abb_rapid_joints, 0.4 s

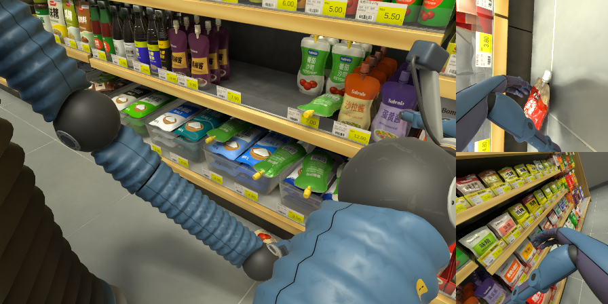R joints 30 25 -36 106 2 -32 111, 797 -19 657, 45 86 -25, 89 -46 0, 116, tips 15 -27 139, 23 111 142, 6 111 142, -11 111 137. L joints 33 2 -36 29 135 52 -111, 657 271 31, -15 52 -84, -96 -29 0, 116, tips 15 27 139, 23 -111 142, 6 -111 142, -11 -112 137. Torso joints 209. Camera 468 -317 866, 10 81 -58, 99 -13 -2
T_ROB_R: MoveAbsJ [30.4,24.7,-35.6,105.8,2.4,-32.1,110.6], vmax, fine, tool0;
T_ROB_R: g_MoveTo 116.2;
T_ROB_R: Set_thumb [15.0,-27.0,138.7];
T_ROB_R: Set_index [23.0,110.7,142.2];
T_ROB_R: Set_middle [6.1,111.0,142.1];
T_ROB_R: Set_ring [-10.5,111.5,137.5];
T_ROB_L: MoveAbsJ [32.7,2.0,-35.6,28.7,135.0,51.8,-110.7], vmax, fine, tool0;
T_ROB_L: g_MoveTo 116.2;
T_ROB_L: Set_thumb [15.3,26.7,138.7];
T_ROB_L: Set_index [23.2,-110.7,141.8];
T_ROB_L: Set_middle [5.8,-110.8,142.1];
T_ROB_L: Set_ring [-10.8,-111.7,137.4];
Set_torso [208.7];

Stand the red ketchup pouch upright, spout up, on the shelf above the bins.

T_ROB_L: MoveAbsJ [29.2,4.7,-34.9,34.9,136.9,47.6,-113.4], vmax, fine, tool0;
T_ROB_L: Set_thumb [15.1,27.1,139.1];
T_ROB_L: Set_index [23.1,-111.2,142.7];
T_ROB_L: Set_middle [6.0,-110.6,142.2];
